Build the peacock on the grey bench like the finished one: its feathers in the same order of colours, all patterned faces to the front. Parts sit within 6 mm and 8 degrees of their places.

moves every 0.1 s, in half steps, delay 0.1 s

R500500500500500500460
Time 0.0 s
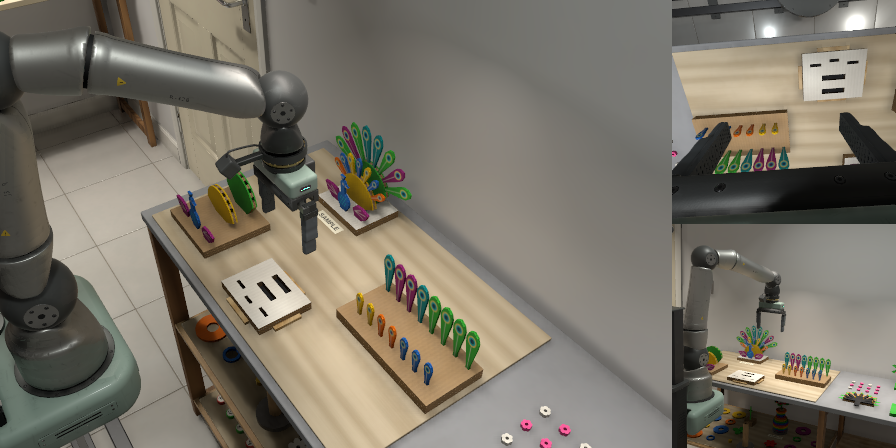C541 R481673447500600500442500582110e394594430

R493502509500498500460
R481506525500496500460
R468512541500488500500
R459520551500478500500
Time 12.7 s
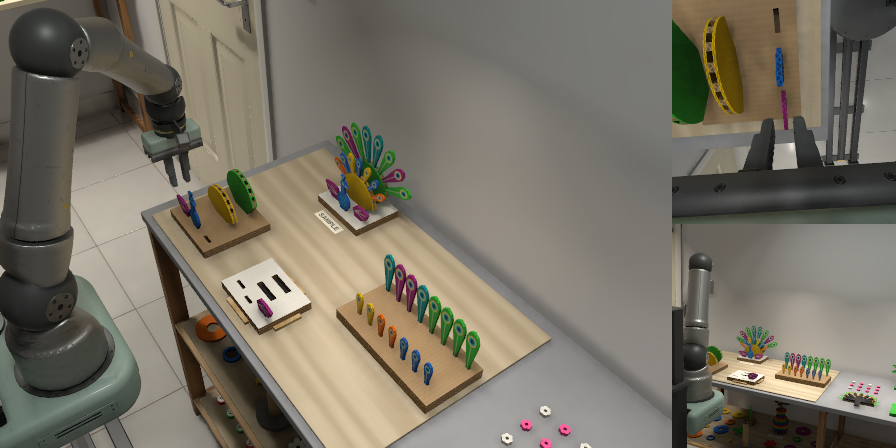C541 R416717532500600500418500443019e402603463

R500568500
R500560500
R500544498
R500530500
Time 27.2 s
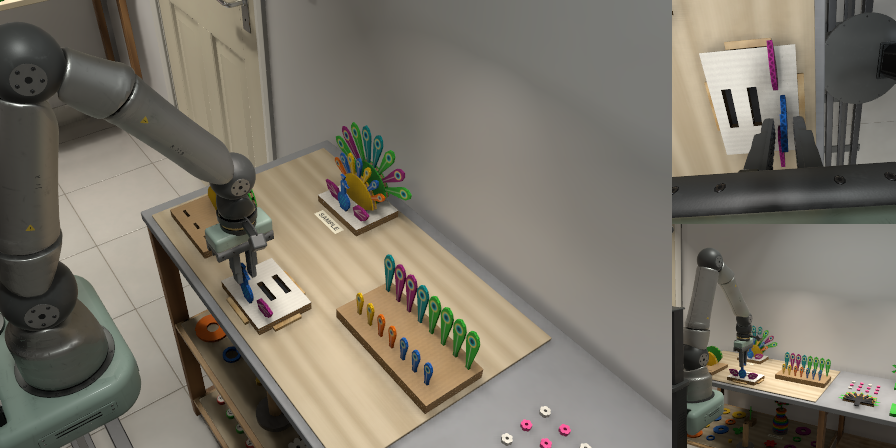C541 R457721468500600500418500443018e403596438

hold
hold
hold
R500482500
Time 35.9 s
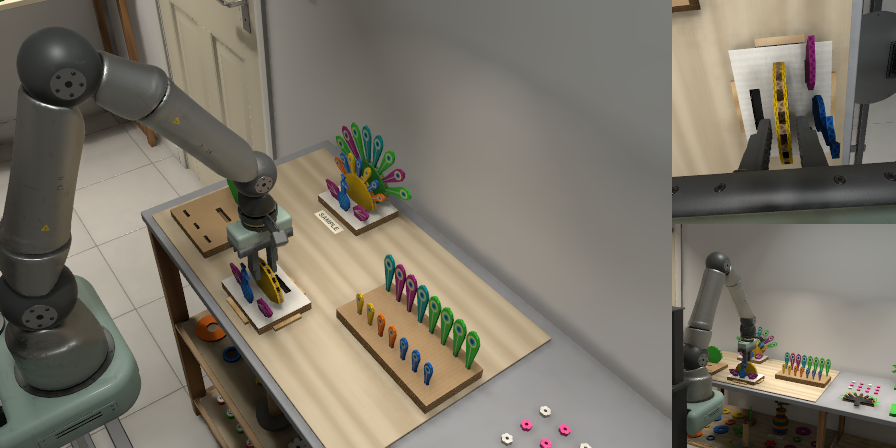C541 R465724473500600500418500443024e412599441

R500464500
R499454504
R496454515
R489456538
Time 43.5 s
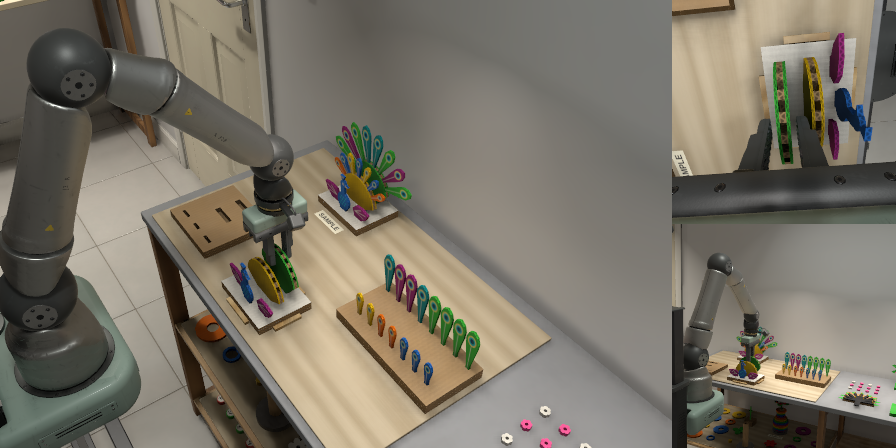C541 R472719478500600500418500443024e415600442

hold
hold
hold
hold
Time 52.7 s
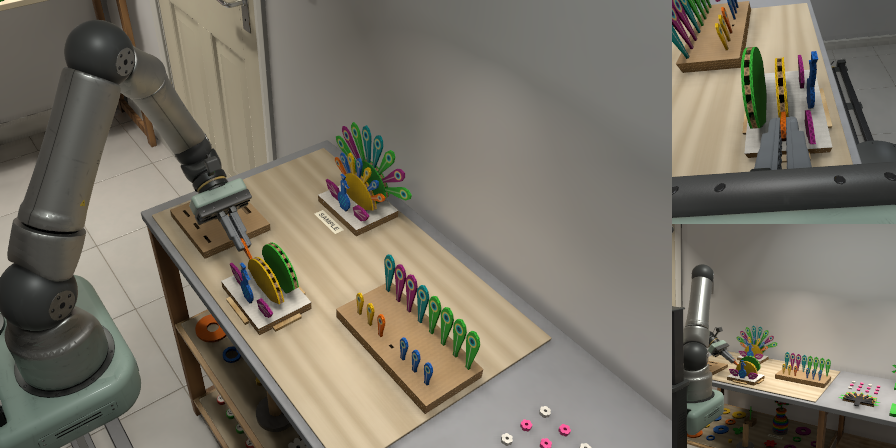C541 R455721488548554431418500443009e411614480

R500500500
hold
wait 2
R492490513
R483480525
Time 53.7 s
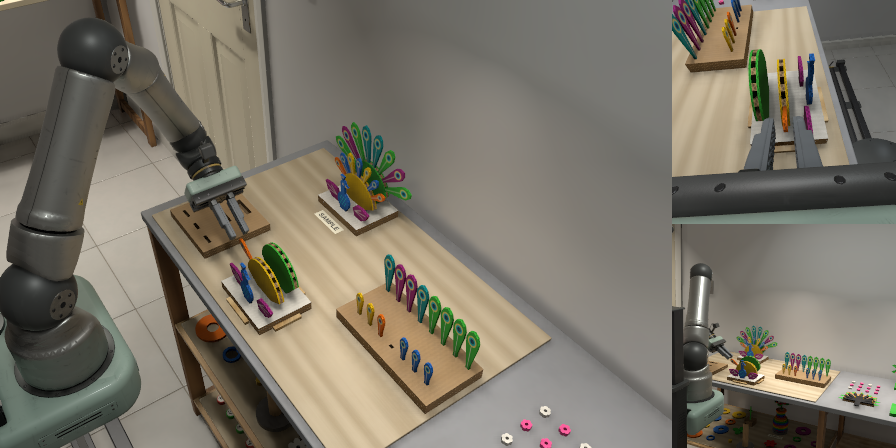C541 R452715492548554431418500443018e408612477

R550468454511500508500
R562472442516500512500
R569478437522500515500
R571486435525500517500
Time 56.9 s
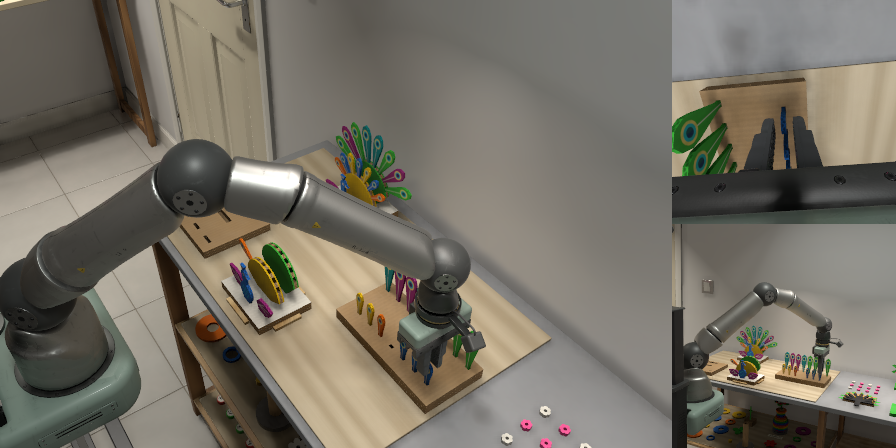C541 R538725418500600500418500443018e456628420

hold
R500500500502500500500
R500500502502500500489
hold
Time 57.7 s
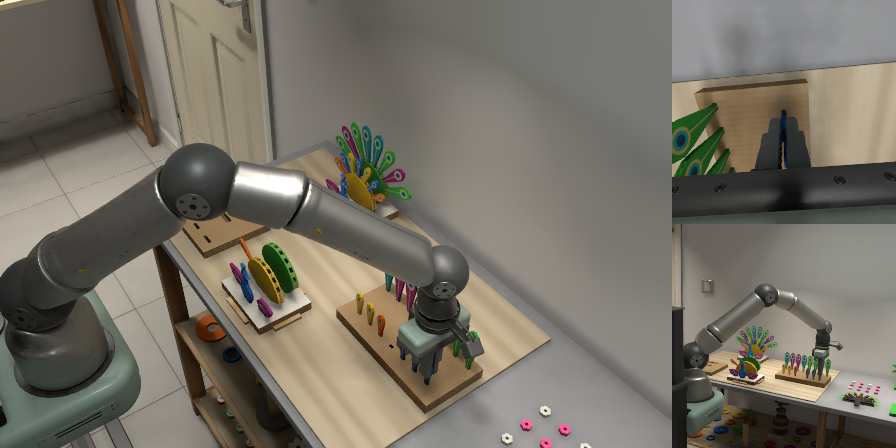C541 R538727418500600500418500443004e456629420

R500500500500500500508
hold
hold
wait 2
R500486500
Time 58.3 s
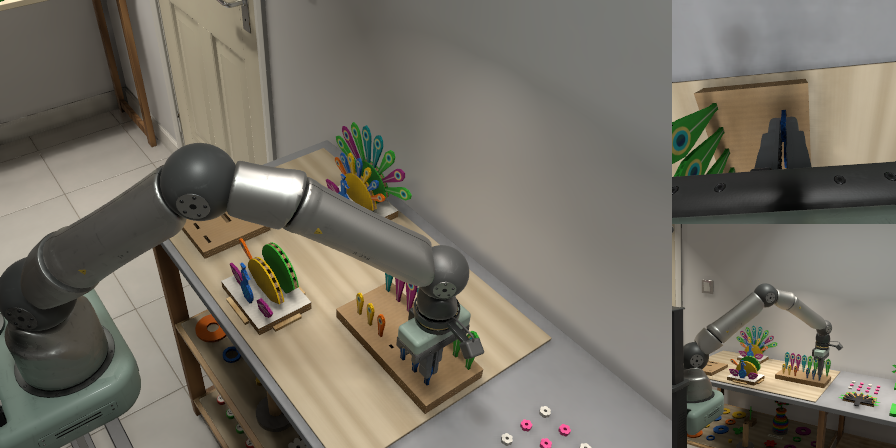C541 R538727418500600500418500443005e456629420

R500470500
R500454500
R498444502
R491428509
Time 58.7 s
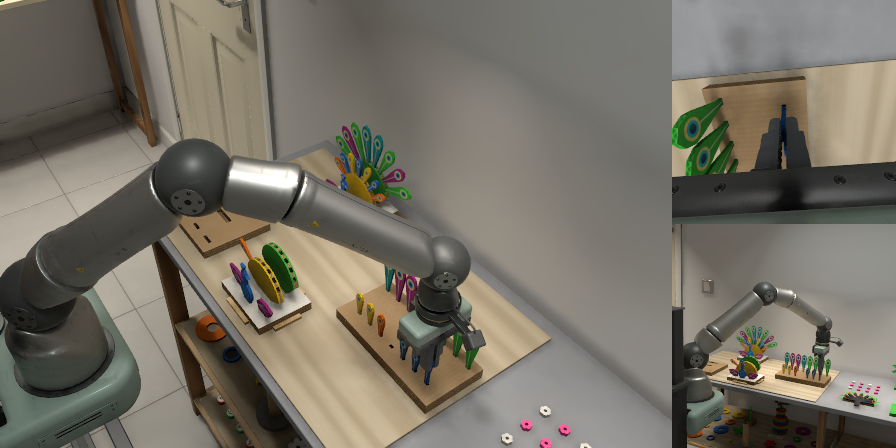C541 R538719418500600500418501443005e454625420

R481414519498500500500
R467416533496500499500
R452430548496500499500
R438448562496500499500
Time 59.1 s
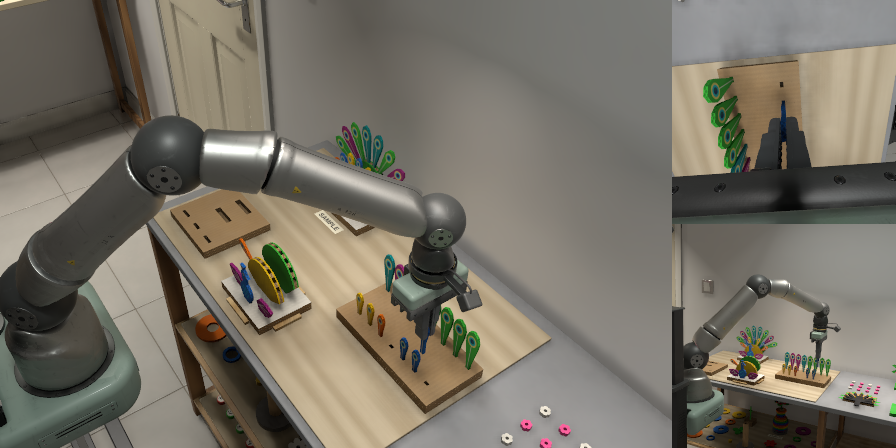C541 R533702424502600498418500443005e443615424

R431462567495500497500
R427474569495500497500
R425484570493500497500
R425490570491500495500
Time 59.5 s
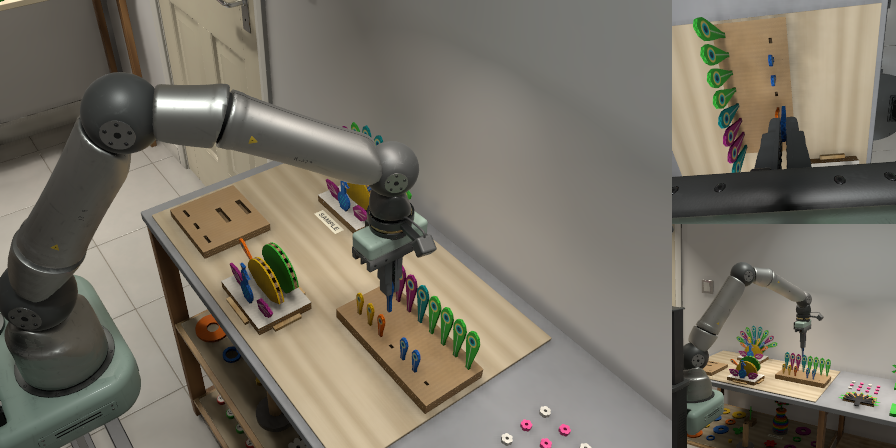C541 R517694439504600495418500443005e428605430

R425492570491500495500
R425496568491500495500
R423500568489500494500
R423502566489500492500
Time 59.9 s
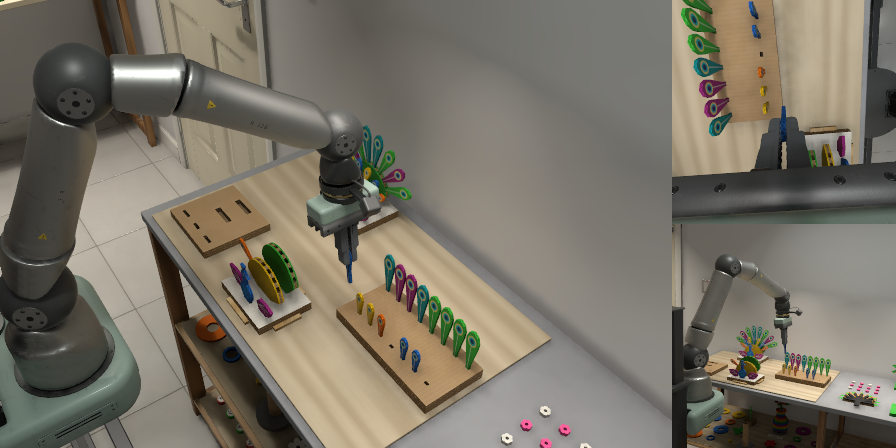C541 R501693454509599488418500443005e415599435

R423504566487500492500
R423506564484500490500
R423508564482498489500
R424512560480500485500
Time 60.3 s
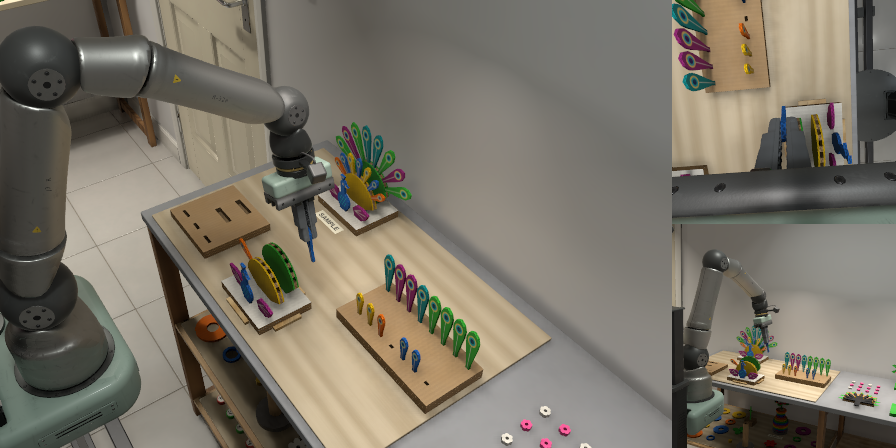C541 R483694468516596477418500443005e405597439

R424516560475500483500
R424520558473500484500
R425526556473500482500
R431534551475500483500
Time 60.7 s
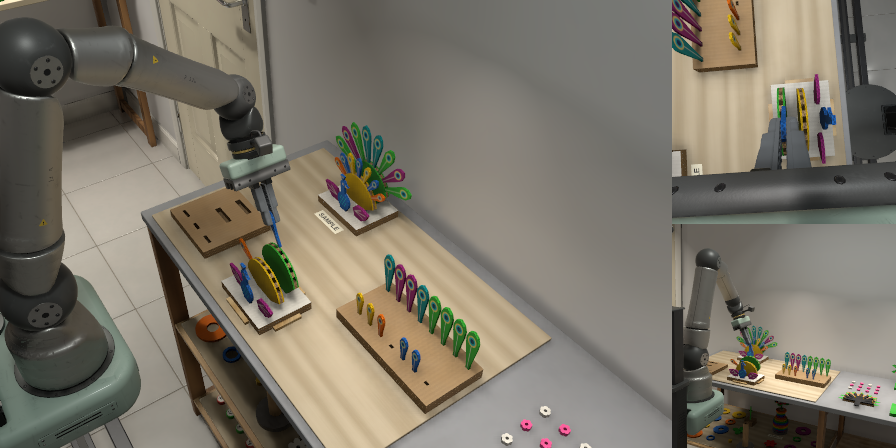C541 R467698481528587460418500443005e404598446

R438540544482500489500
R457540527489502494500
R475534512495502497500
R492526501
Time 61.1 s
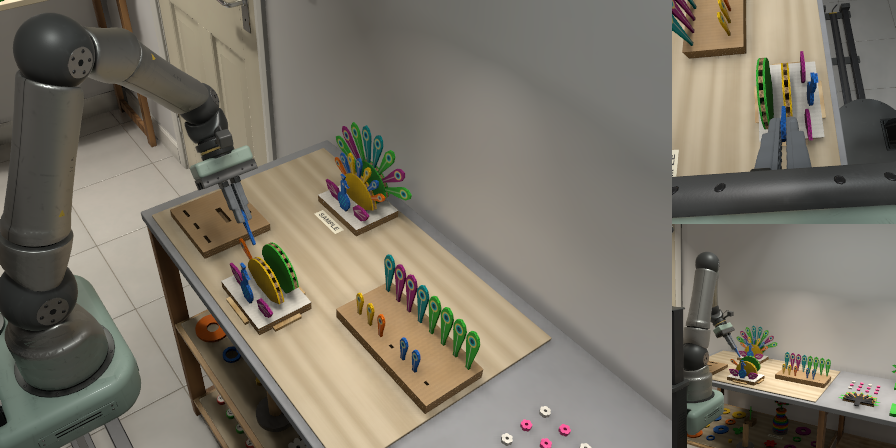C541 R455706489535579449418500443005e407601456

R501516494
R505510493
R503506495
hold
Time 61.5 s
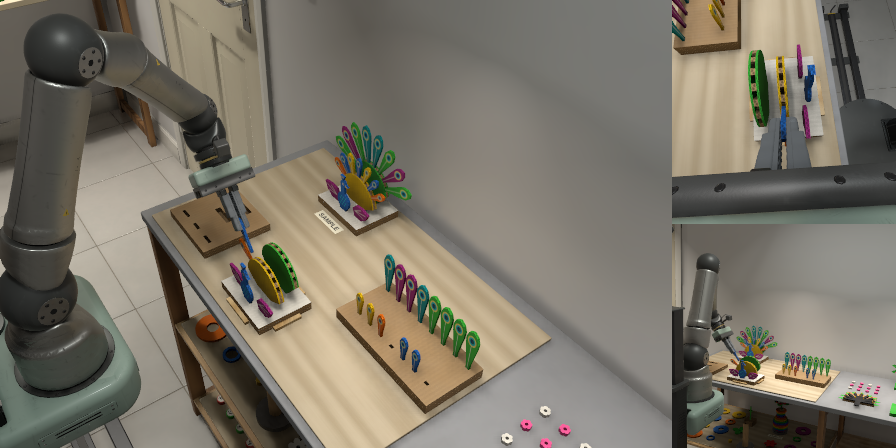C541 R455709488535579449418500443005e408602457

hold
hold
R502502500
R502504498
R503506495
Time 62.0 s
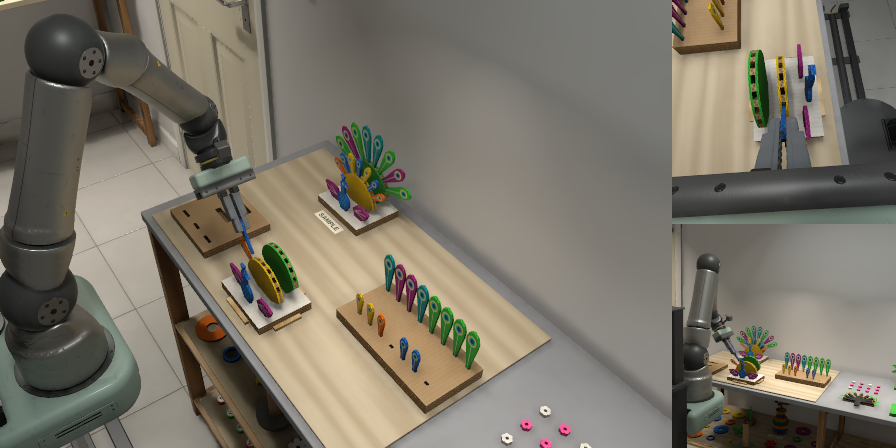C541 R455710488535579449418500443005e409602457

R503508493
R503510493
R503510493
R505510493
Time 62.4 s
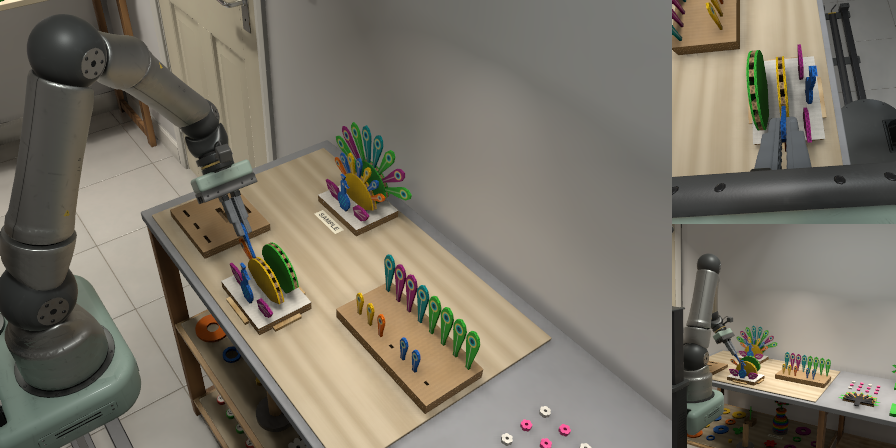C541 R456712487535579449418500443005e409602457

R505510493
R503508495
R503508495
R505508493
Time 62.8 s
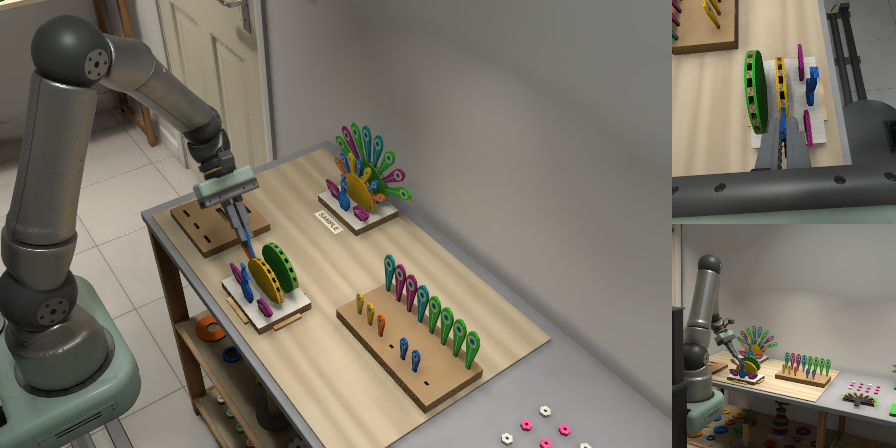C541 R457714485535579449418500443005e410603458

R505508493
R503508495
R503508495
hold
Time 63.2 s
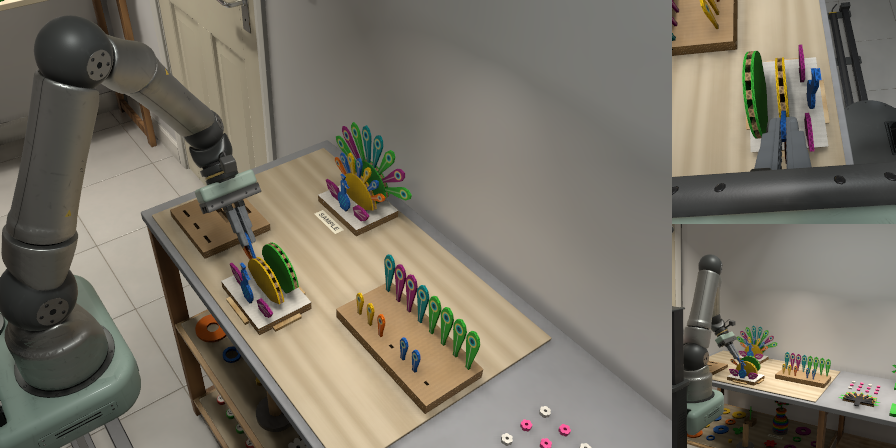C541 R458716484535579449418500443005e411603458

hold
hold
R500500500500500500514
hold
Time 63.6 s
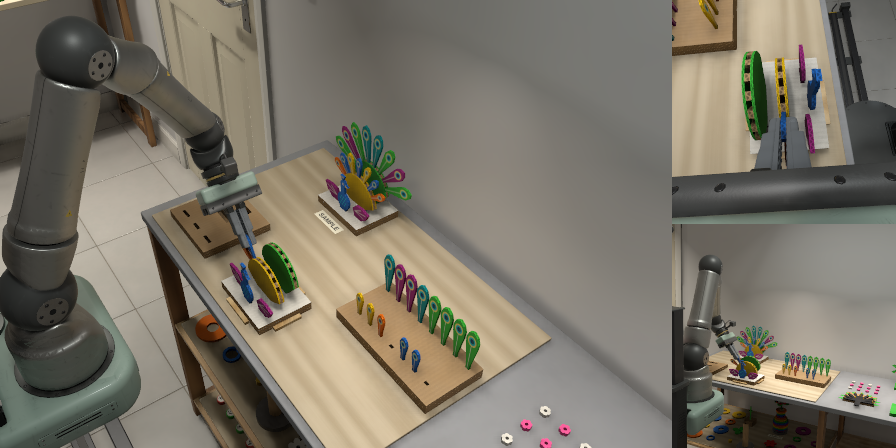C541 R458716484535579449418500443009e411603458

hold
hold
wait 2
R493486509
R489474518
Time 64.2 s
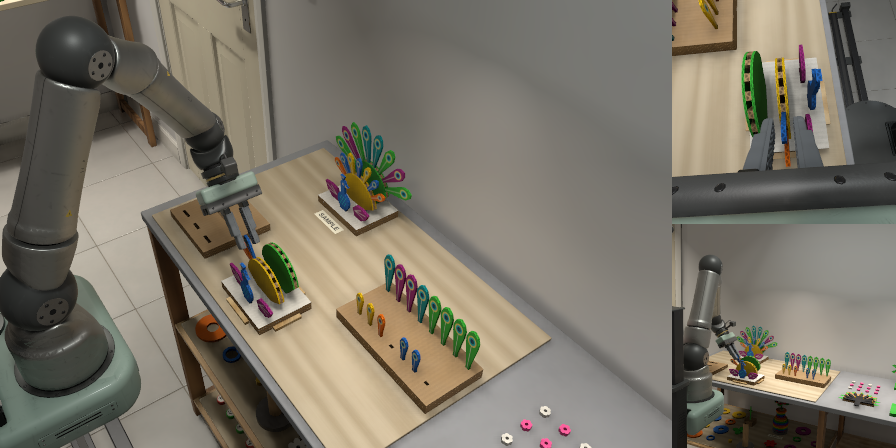C541 R458715484535579449418500443019e411603458

R490468516
R499468508
R515468492503500504500
R537468474507500505500
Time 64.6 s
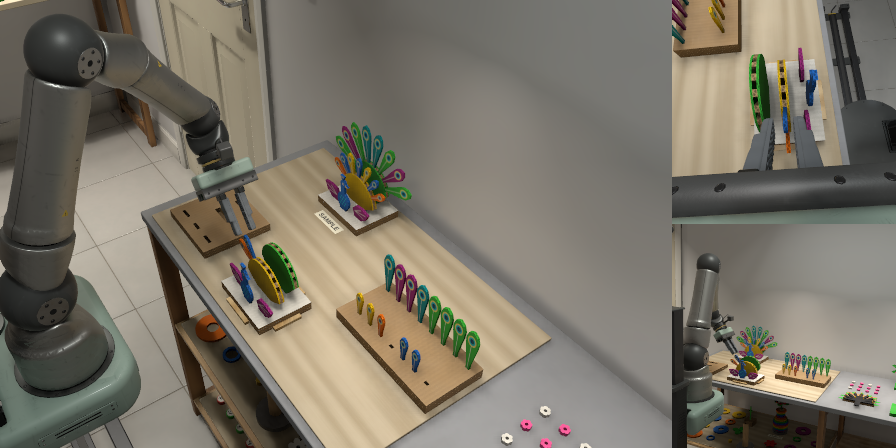C541 R457708486534579450418500443019e408601454

R558480457516500510500
R572494451520500513500
R579504448522500515500
R579512448523500517500
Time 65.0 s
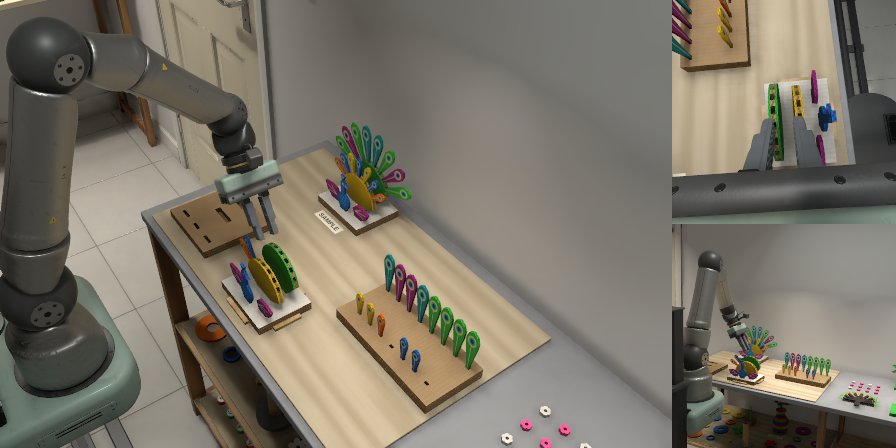C541 R472706476526588461418500443019e408599446

R577516450522500515500
R578518452524500515500
R580520452525500517500
R580520454525498517500
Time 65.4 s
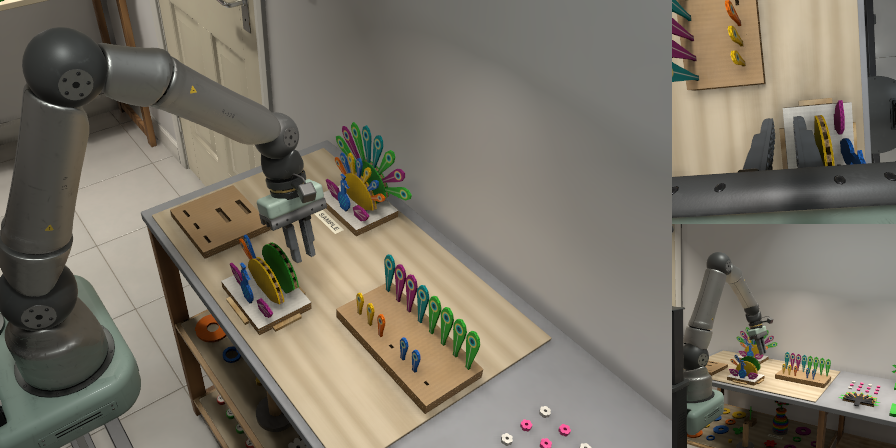C541 R490709465515596478418500443019e417601440

R580520456522498515500
R578518456522500515500
R577518460520500513500
R569518463518500511500
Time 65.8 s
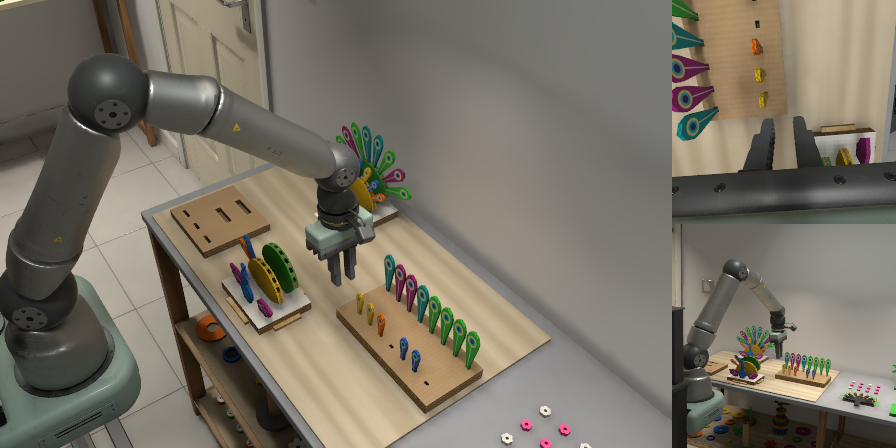C541 R507714455503600495418500443019e432608433

R550518472511500506500
R534518483
R515516494
R506516497500500500500
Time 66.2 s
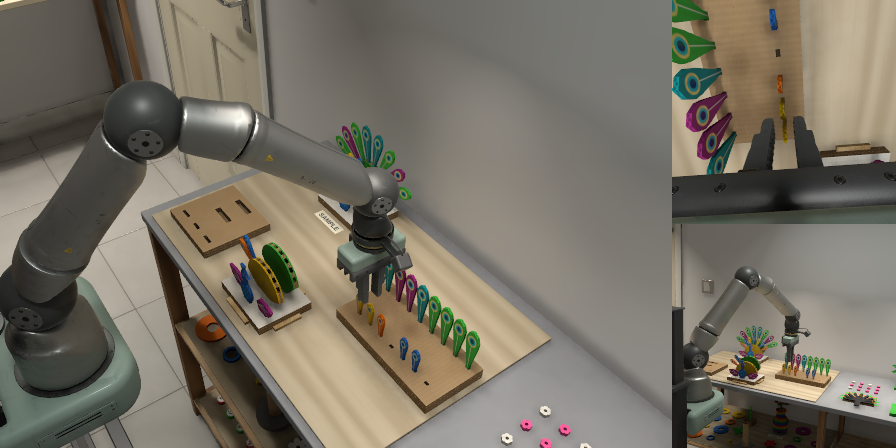C541 R515717451500600500418500443019e440613430

hold
hold
hold
R500518500
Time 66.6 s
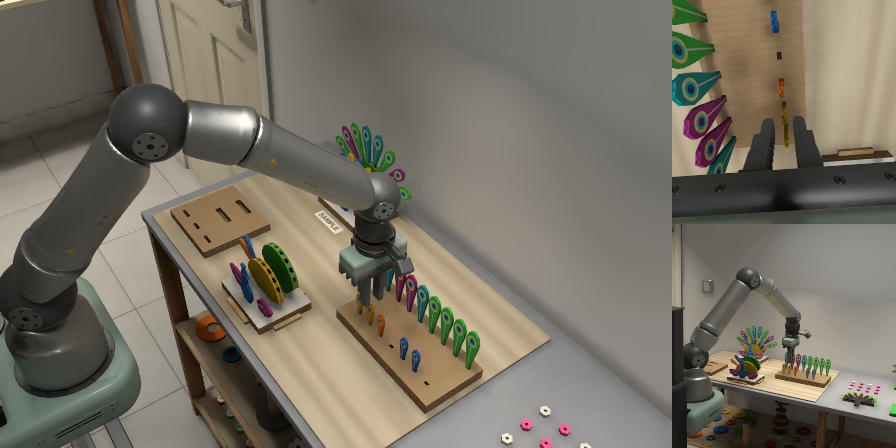C541 R515719451500600500418500443019e441613430

R500536500
R500540500
R500530500
R500518500
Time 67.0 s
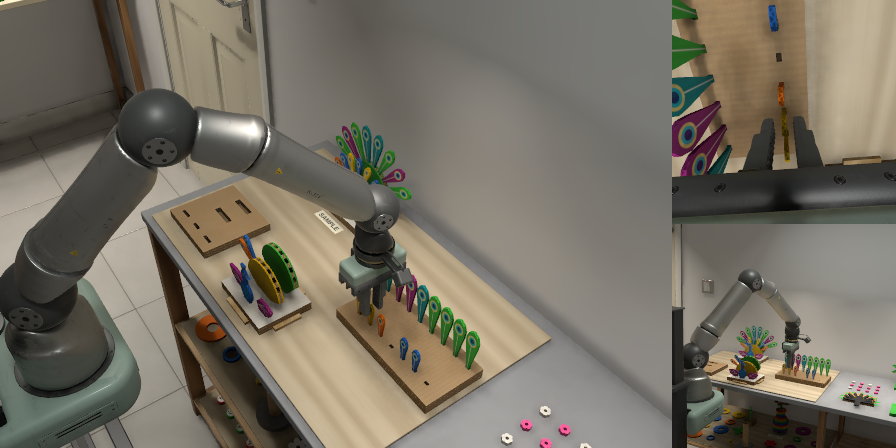C541 R515726451500600500418500443019e444616430

hold
hold
R500500500500500500488
hold
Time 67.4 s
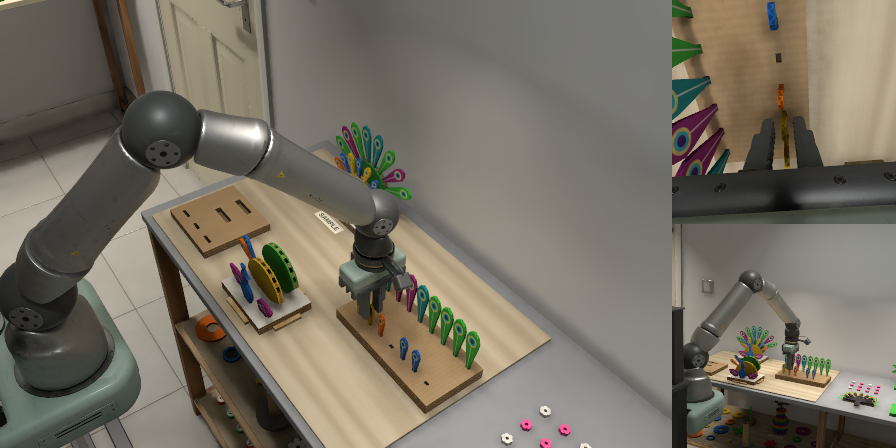C541 R515727451500600500418500443005e444616431

hold
R500500500500500500497
hold
hold
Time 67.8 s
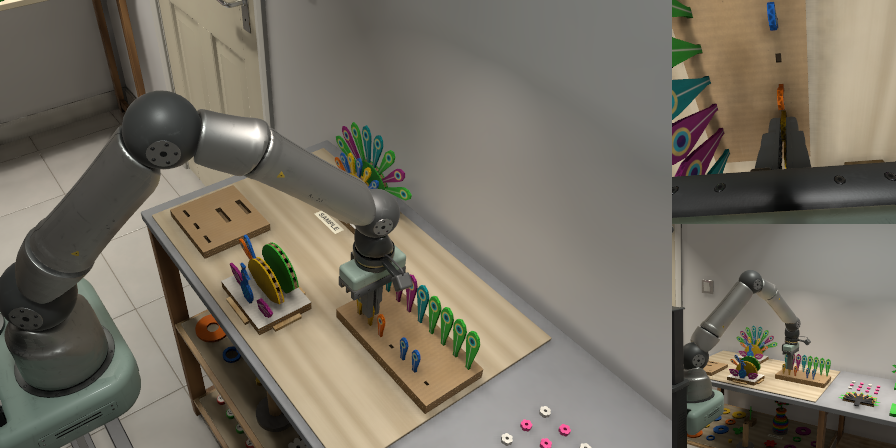C541 R515727451500600500418500443004e444616431

R500486500500500500508
R500472500
R498460500
R494456499
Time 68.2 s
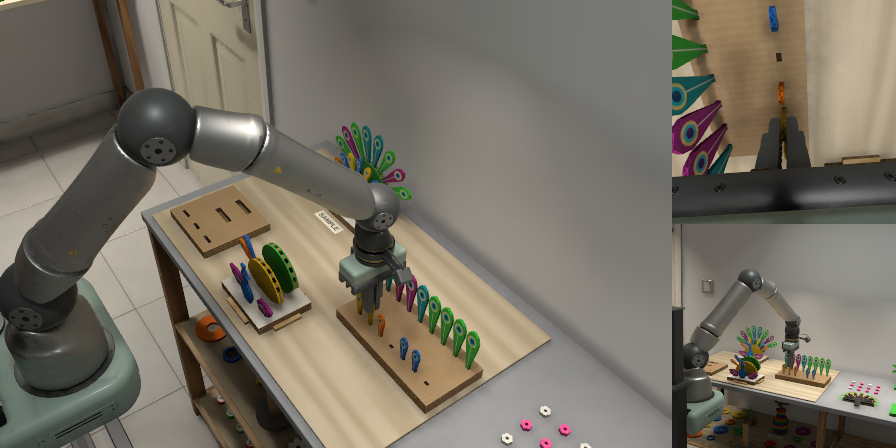C541 R515722451500600500418500443005e442614430

R479450497
R461448498498500498500
R440448505495500497500
R425452515495500497500
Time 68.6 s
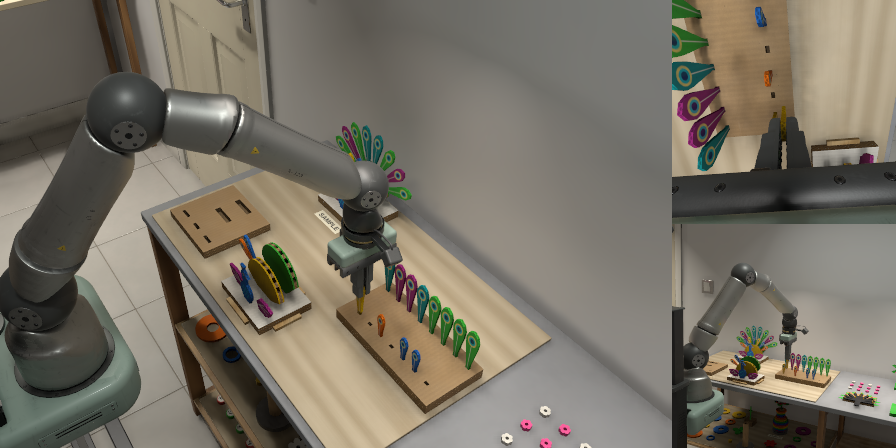C541 R507710451502600498418500443005e431607430

R419460524493500497500
R418466534491500497500
R419470542491500495500
R422474546491500495500
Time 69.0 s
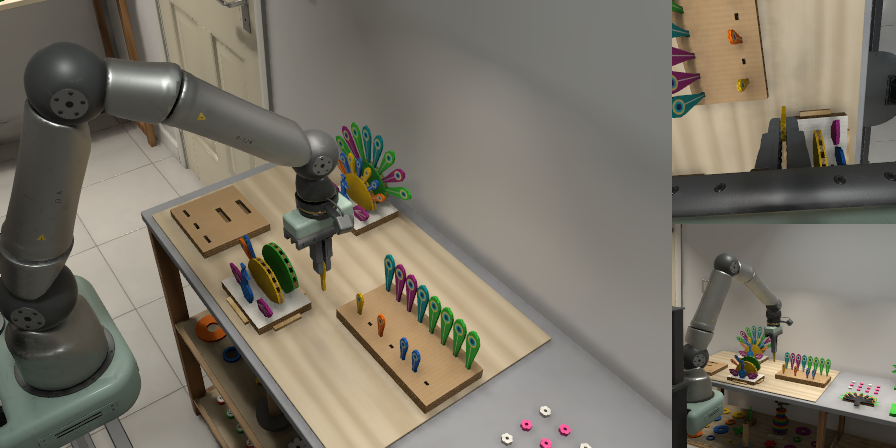C541 R489702458505600493418500443005e413599433

R424478550489500494500
R427484553487500492500
R427490555484500490500
R430498557484500490500
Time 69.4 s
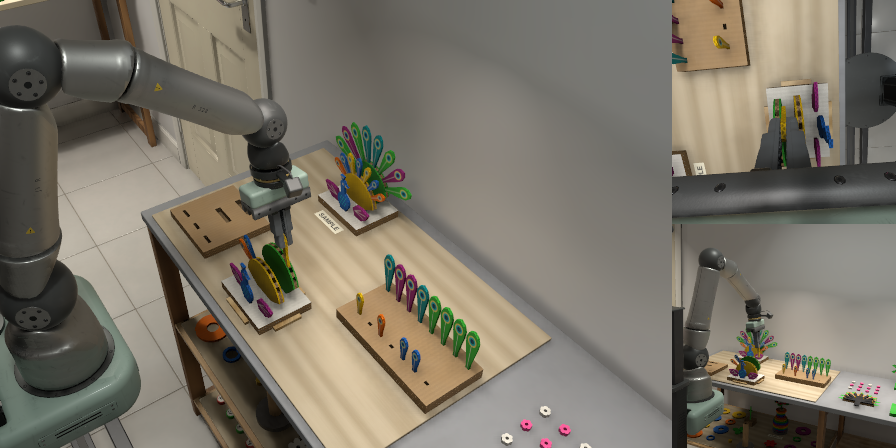C541 R473699470512598483418500443005e401596436

R438504556484500490500
R447512550486500490500
R463518538491500495500
R477522522496500499500
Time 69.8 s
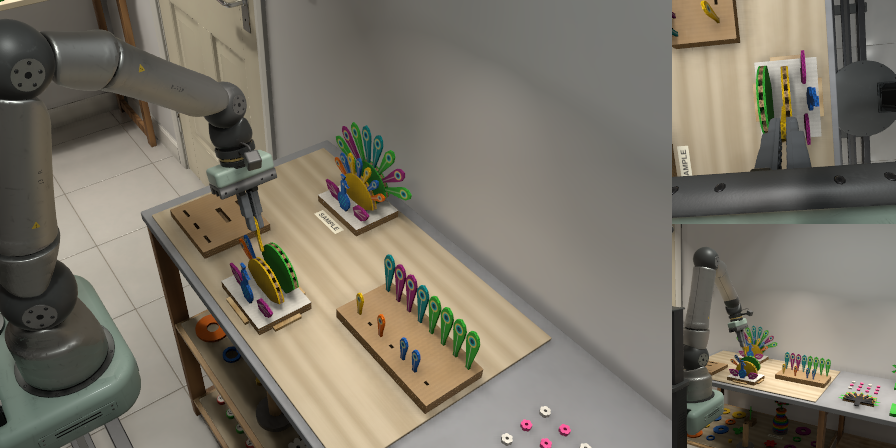C541 R461701480519595473418500443005e400596439

R491520507
R498516500
R502512498
R502508498
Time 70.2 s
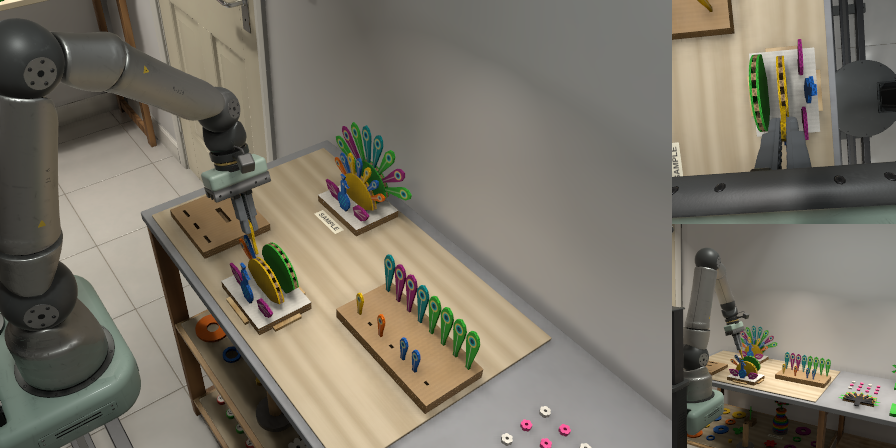C541 R460705481519594473418500443005e402596441

hold
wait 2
R502502498
R502506498
R502508498
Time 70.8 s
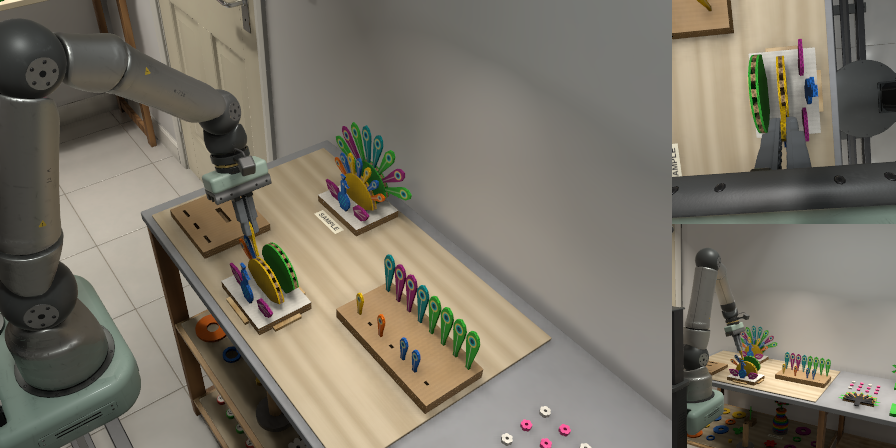C541 R460705481519594473418500443005e402597441

R502510498
R504510497
R504510497
R501510496
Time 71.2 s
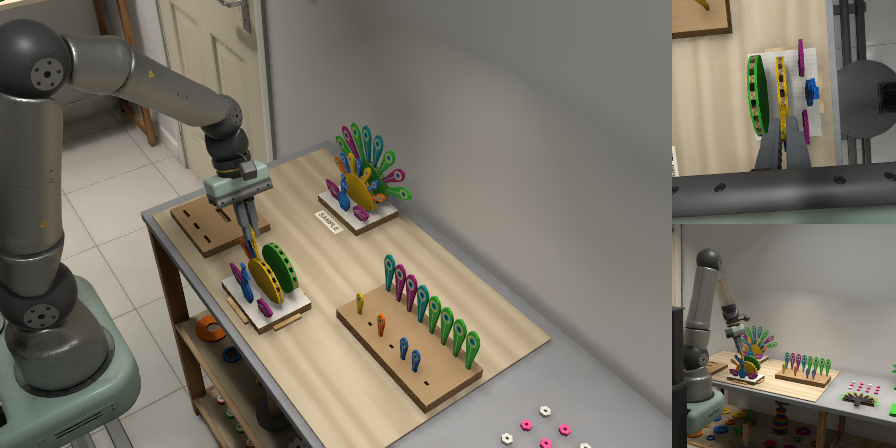C541 R461707480518594473418500443005e404597441

R501512496
R502510498
R502510498
R502510498
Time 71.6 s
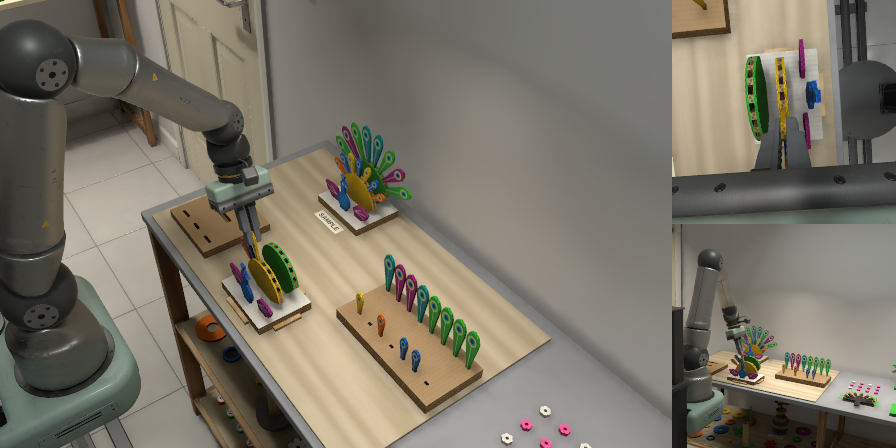C541 R461710479519594473418500443005e405597442

R502512498
R502512498
R502508498
R502504498
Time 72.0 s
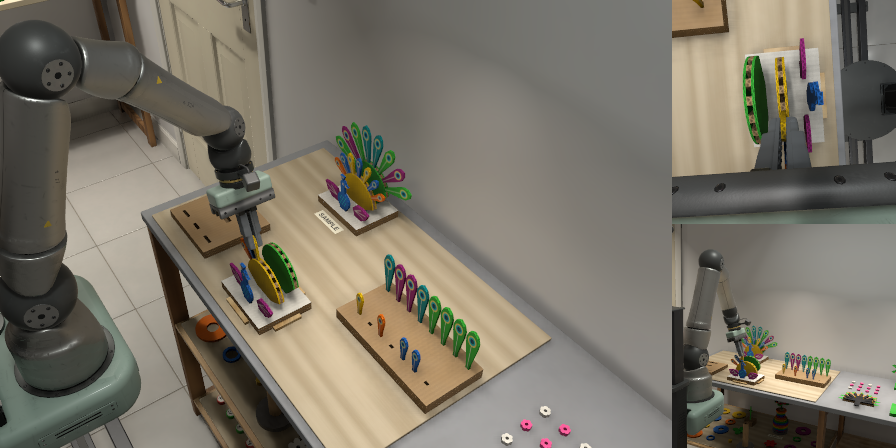C541 R461712479518594473418500443005e406598442

hold
hold
R500500500500500500514
hold
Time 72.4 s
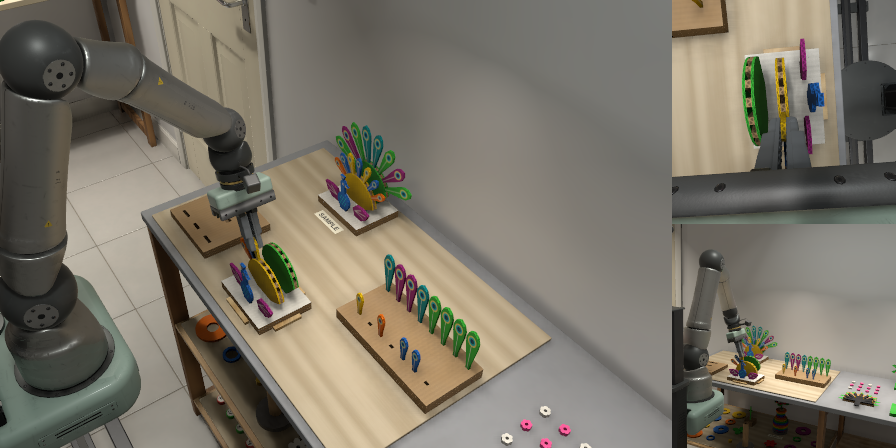C541 R462712479519595473418500443007e406598442

hold
hold
R497484505
R495468509
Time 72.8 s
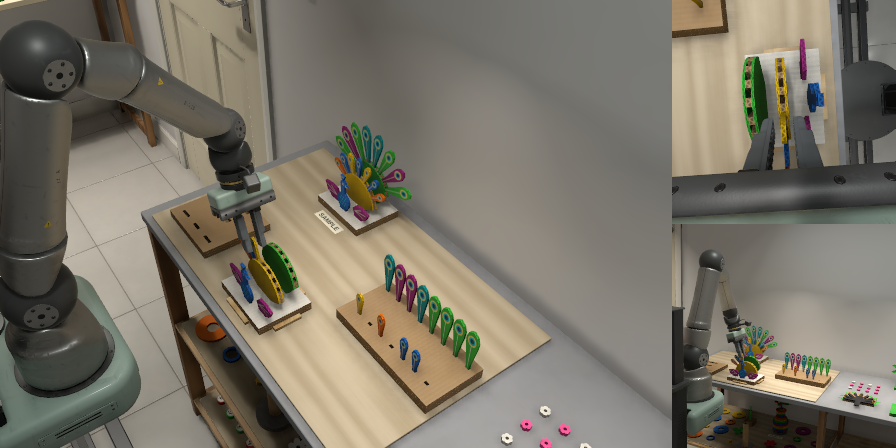C541 R461711479518595473418500443019e405598442

R497464507
R502468502
R520472485
R538478468502500502500
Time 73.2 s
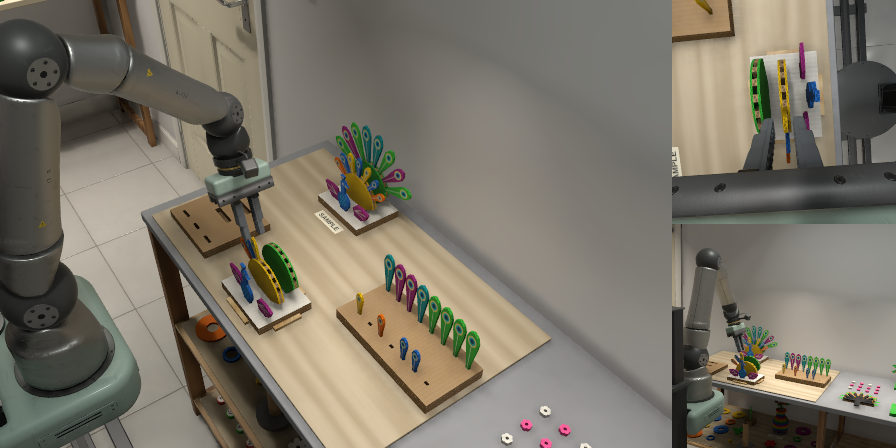C541 R463704479519594473418500443019e402596440

R556486453505500503500
R569494445507500505500
R574502440509500507500
R574506440509500505500
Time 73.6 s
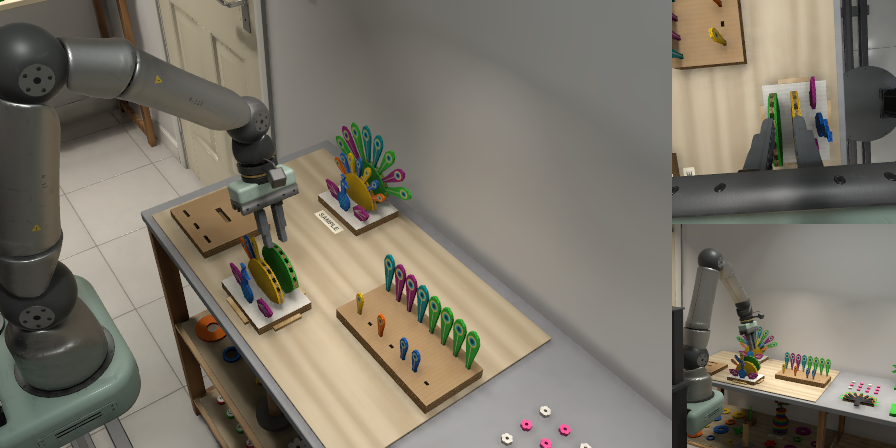C541 R477702467515596478418499443019e405597437

R574508440509500505500
R574512442509500507500
R574514442509500507500e555516478
R574516442509500505500
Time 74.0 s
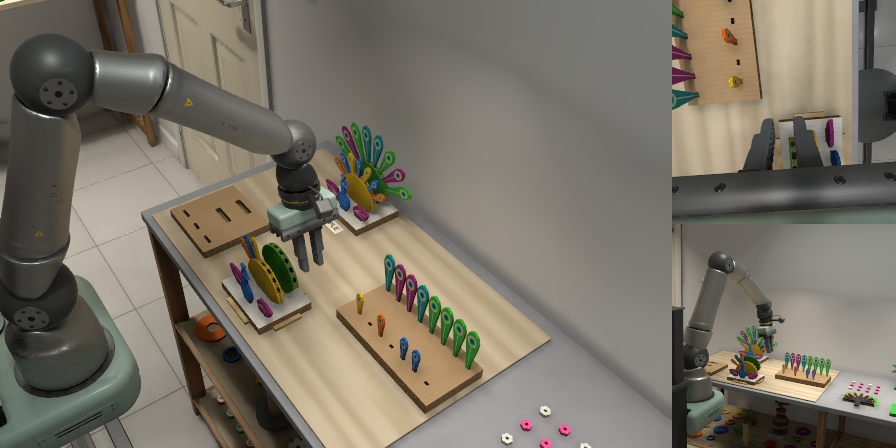C541 R493705455510598485418499443019e416600434

R574516442509500505500
R575518444509500505500
R575518444509500505500
R575518444509500507500
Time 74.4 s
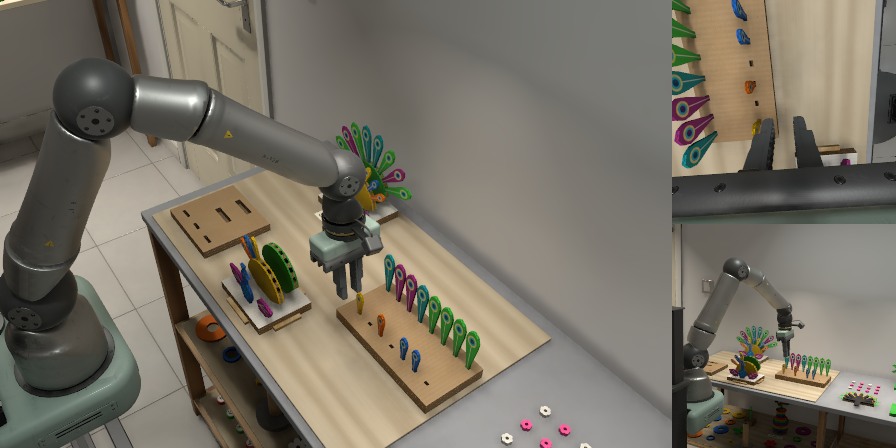C541 R510708442506599492418500443019e430606428

R575518446509500507500
R575518446509500505500
R571520449509500503500
R564522454507500503500
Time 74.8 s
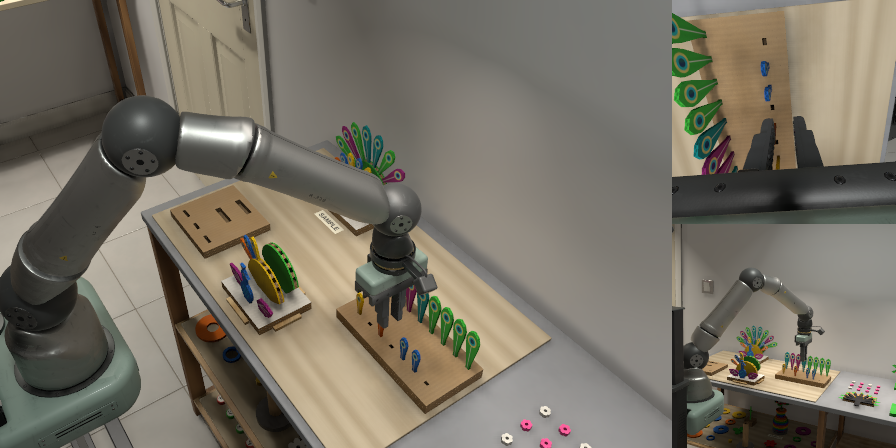C541 R526713430501600498418500443019e444616421

R548524467
R531524479
R515520492
R506516497
